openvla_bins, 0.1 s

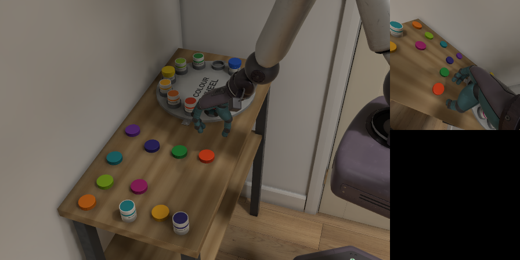R 46 -1 1144, 4 75 66, -92 -23 32, 48, tips 15 15 124, 24 78 125, 6 79 125, -10 41 66, -22 40 59. Base. Camera 848, -4 -75 -66

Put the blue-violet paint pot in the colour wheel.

122 140 115 128 126 126 128 128 128 128 128 128 128 128 128 128 128 128 128 128 128 128 128 128 128
